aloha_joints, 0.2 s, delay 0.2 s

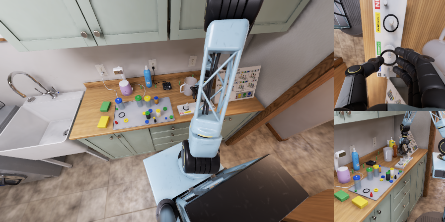R joints 26 24 -16 123 11 34 -38, 471 -332 1032, 0 0 -100, 98 -19 0, 31, tips 0 -26 175, 30 22 177, 0 28 179, -30 22 177. Torso joints 591. Camera 7 173 1733, 53 -24 -81, -41 -91 0
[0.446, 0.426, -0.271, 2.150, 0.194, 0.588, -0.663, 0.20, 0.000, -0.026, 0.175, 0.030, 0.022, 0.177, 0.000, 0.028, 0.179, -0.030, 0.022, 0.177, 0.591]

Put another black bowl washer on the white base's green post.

[0.454, 0.444, -0.262, 2.155, 0.203, 0.565, -0.670, 0.10, 0.000, -0.022, 0.174, 0.030, 0.021, 0.177, 0.000, 0.022, 0.177, -0.030, 0.022, 0.177, 0.591]
